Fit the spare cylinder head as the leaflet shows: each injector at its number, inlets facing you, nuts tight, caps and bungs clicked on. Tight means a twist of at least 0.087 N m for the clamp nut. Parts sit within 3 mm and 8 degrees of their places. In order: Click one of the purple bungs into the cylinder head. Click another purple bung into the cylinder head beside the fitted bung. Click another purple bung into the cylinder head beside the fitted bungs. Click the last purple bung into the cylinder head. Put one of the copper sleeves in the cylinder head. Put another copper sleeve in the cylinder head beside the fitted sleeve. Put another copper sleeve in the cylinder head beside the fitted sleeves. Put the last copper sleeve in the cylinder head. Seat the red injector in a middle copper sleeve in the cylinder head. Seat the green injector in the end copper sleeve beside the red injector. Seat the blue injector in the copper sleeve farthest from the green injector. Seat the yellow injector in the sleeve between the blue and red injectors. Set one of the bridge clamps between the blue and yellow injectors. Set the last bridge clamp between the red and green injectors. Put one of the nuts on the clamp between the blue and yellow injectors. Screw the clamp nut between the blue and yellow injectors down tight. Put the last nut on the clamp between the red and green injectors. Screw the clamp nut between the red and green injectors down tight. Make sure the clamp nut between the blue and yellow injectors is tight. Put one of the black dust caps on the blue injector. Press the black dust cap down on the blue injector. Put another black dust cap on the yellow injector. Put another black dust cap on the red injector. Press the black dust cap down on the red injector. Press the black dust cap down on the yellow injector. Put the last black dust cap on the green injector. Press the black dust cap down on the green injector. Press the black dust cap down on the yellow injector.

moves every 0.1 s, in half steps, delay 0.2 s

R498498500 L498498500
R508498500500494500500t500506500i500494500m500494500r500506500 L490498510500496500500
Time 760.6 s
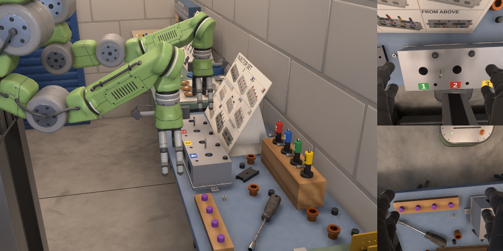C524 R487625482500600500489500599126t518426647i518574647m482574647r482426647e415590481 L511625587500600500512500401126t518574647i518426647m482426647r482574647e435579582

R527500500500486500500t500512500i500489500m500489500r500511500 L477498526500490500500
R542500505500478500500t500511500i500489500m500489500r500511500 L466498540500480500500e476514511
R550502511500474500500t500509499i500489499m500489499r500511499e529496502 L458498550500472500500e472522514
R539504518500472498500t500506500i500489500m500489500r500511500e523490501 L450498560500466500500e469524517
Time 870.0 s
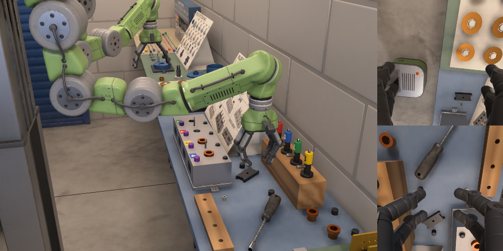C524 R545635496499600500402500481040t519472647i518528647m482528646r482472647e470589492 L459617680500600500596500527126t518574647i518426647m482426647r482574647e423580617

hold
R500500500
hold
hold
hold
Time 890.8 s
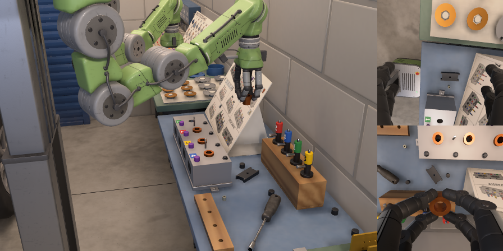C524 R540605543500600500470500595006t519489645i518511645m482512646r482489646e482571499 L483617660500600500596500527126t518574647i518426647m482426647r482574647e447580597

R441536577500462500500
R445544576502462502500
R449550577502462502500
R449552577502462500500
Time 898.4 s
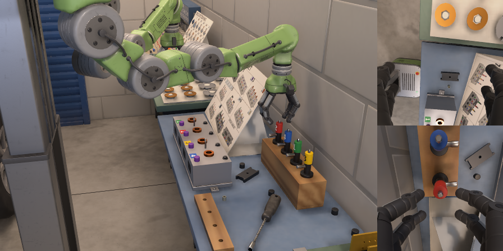C524 R571631553500600500402500482041t518472647i518529646m482529646r482471647e507570510 L483617660500600500596500527126t518574647i518426647m482426647r482574647e446580597

Rt500505500
Rt500503498i500493497m500494497r500506497
Rt500509495i500484493m500488494r500512494
Rt500516492i500476488m500481490r500519490
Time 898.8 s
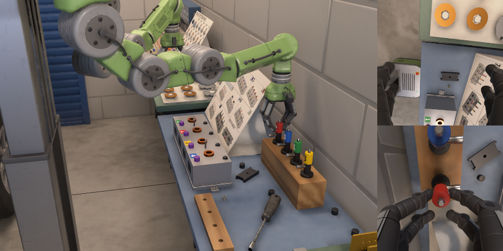C524 R571636554500600500402500482018t518484647i518519648m482515647r482485647e507572510 L483617660500600500596500527126t518574647i518426647m482426647r482574647e446580597

Ri500478490m500485493
Rt500518493i500476490m500488495r500512495
Rt500517493r500512495
hold
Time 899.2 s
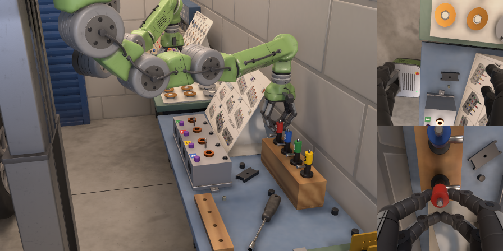C524 R571636554500600500402500482016t518485646i518516646m482506642r482495642e507572510 L483617660500600500596500527126t518574647i518426647m482426647r482574647e446580597

R497494497i500476489
R497478497
R497458497
R497436497
R497418497
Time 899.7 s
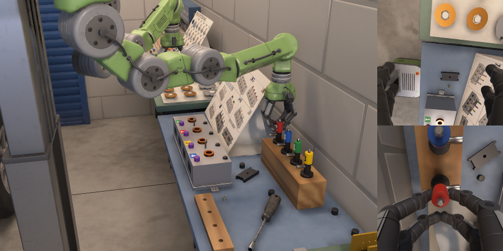C524 R571635554500600500402500482016t518485646i518517646m482506642r482495642e507572510 L483617660500600500596500527126t518574647i518426647m482426647r482574647e446580597

R498408498
R496406499e508454508
R484408503
R467416509
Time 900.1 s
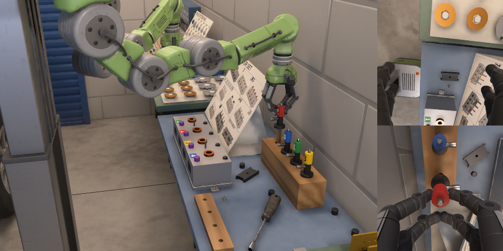C524 R571620554500600501402500482016t518485646i518517646m482506642r482495642e507565510 L483617660500600500596500527126t518574647i518426647m482426647r482574647e446580597

R439442522
R415472533
R402494538
R400504539
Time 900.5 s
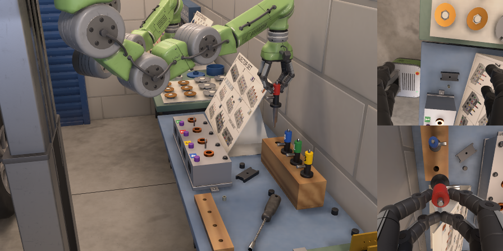C524 R565604556501600501402501482016t518485646i518517646m482506642r482495642e503558511 L483617660500600500596500527126t518574647i518426647m482426647r482574647e446580597

R400510539
R402514538e447516512
R404514538e449514511
R402514538e451516511
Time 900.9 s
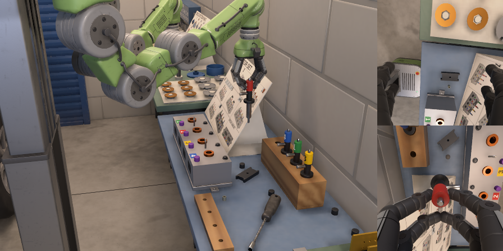C524 R544604565501600501402501482016t518485646i518517646m482506642r482495642e491563512 L482617660500600500596500527126t518574647i518426647m482426647r482574647e446580597

R402514538e454518512
R402514538e457514510
R409512534
R419510530
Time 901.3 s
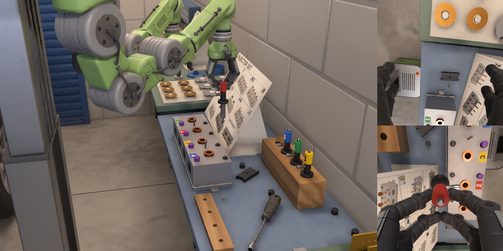C524 R524608574501600501402501482016t518485646i518517646m482506642r482495642e480568514 L483617660500600500596500527126t518574647i518426647m482426647r482574647e447580597

R435508523
R454506516
R477500507
hold
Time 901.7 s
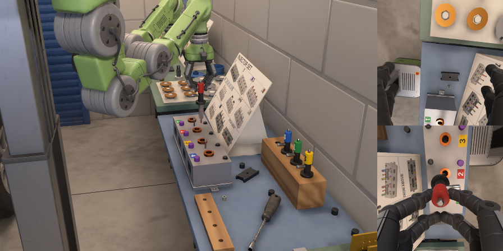C524 R506611581501600501402501482016t518485646i518517646m482506642r482495642e471571516 L482617660500600500596500527126t518574647i518426647m482426647r482574647e447580597

hold
R499498496
R499498494
R499504488
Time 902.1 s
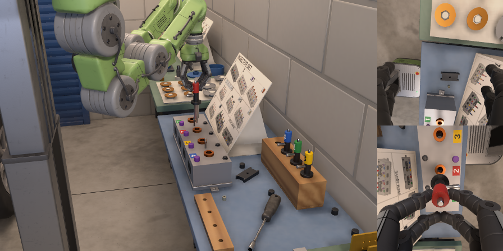C524 R505611582500600501402500482016t518485646i518517646m482506642r482495642e471571516 L483617660500600500596500526126t518574647i518426647m482426647r482574647e447580597

R500508480498500500500
R500510482
R499510488
R499512494
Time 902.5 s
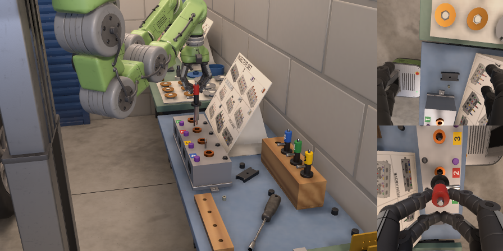C524 R505613580500600500402500482016t518485646i518517646m482506642r482495642e471572514 L483617660500600500596500527126t518574647i518426647m482426647r482574647e447580597

R497514497
R497516497
R497522497
R497530497
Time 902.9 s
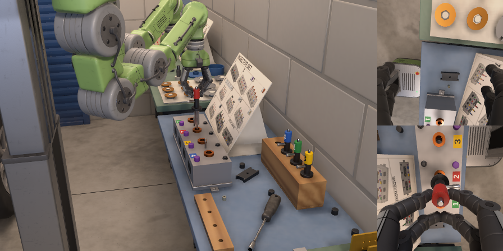C524 R505616579500600500402499482016t518485646i518517646m482506642r482495642e470575513 L483617660500600500596500527126t518574647i518426647m482426647r482574647e447580597

R500534498
R498538498
R497538497
R497536497
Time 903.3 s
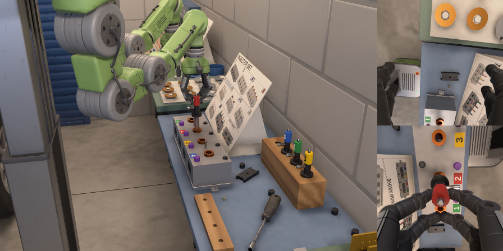C524 R505622579499600500402499482016t518485646i518517646m482506642r482495642e470579513 L483617660500600500596500527126t518574647i518426647m482426647r482574647e447580597

R499530496
R500522498
R498516498e500506498
R497512497e500502498
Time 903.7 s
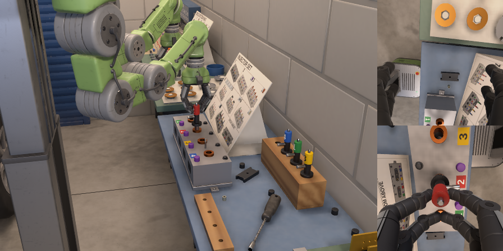C524 R505631579499600499402499482016t518485646i518517646m482506642r482495642e470585512 L483617660500600500596500527126t518574647i518426647m482426647r482574647e447580597

R497510497e500502498
hold
hold
hold
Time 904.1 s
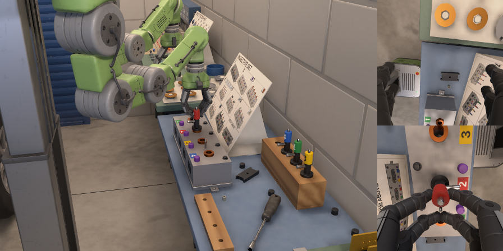C524 R505634579500600500402500482015t518485646i518517646m482506642r482495642e470586512 L483617660500600500596500526126t518574647i518426647m482426647r482574647e447580597

R499502496t500508497i500487495m500494497r500506497 L487502505
Rt500500501i500499500m500499500r500501500 L474506512
Rt500499500i500501500m500501500r500499500 L460510521
R497500497t500499500i500502500m500502500r500498500 L451512529
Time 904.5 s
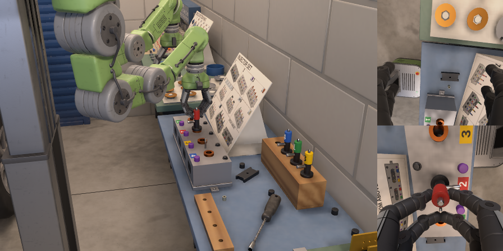C524 R505634579500600500402500482016t518485646i518517646m482506642r482495642e470586512 L482617661500600500596500526126t518574647i518426647m482426647r482574647e446580597

R497494497t500498499i500502500m500502500r500498500 L448514532
R498486498t500498500i500502500m500502500r500498500 L449514530
R500472498t500491500i500508500m500512502r500487502 L458510524
R501456496t500487500i500512500m500519503r500480503 L469506515
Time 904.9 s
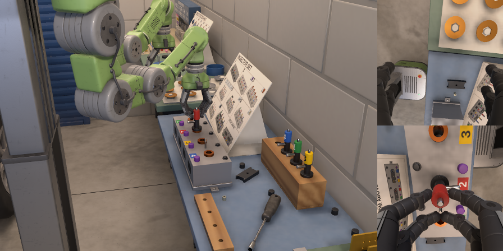C524 R505634579500600500402500482021t518482647i518519647m482508643r482492643e470586512 L472620667500600500596500527126t518574647i518426647m482426647r482574647e443582599

R508438488t500490500i500510500m500519503r500481503 L483502506
R520430479t500495500r500487502
R543446462m500507501
R563470443
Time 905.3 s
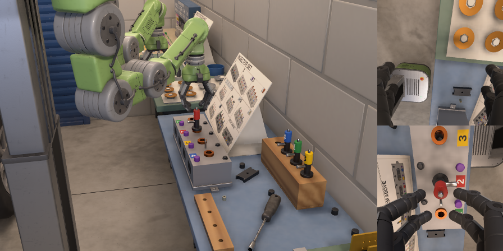C524 R505625578500600500402500482042t518471647i518529647m482524646r482476646e470581512 L466622671500600500596500526126t518574647i518426647m482426647r482574647e442583601

R575488434r500498500
R579494431
R579498431
R579500431
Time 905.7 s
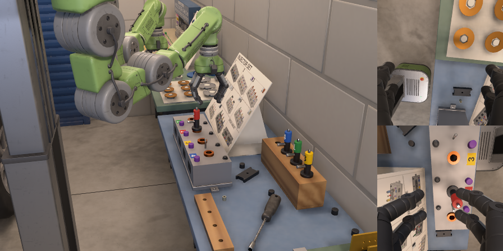C524 R518618568499600500402499482045t518470647i518531647m482530646r482470647e475576507 L466622671500600500596500526126t518574647i518426647m482426647r482574647e442583601

R579498431
R579498429
R579500429
R579504431
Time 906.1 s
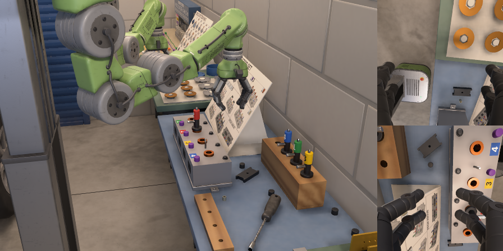C524 R535618554499600500402499482045t518470647i518531647m482530646r482469646e482575502 L466622671500600500596500527126t518574647i518426647m482426647r482574647e442583601

R577508432
R577512432
R577518432
R575522434e545496480
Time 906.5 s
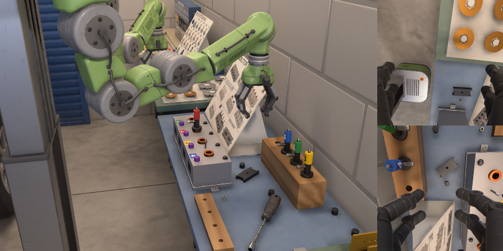C524 R552619539499600500402499482045t518470647i518531647m482531646r482469646e490573498 L466622671500600500596500527126t518574647i518426647m482426647r482574647e442583601

R572522437502500498500e543494480
R565520443
R549516454
R532510468
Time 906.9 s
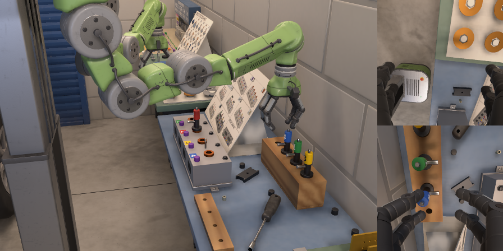C524 R569623525499600500402499482045t518470647i518531647m482531646r482469646e500572493 L466622671500600500596500526126t518574647i518426647m482426647r482574647e442583601

R515504484
R503500495
hold
hold
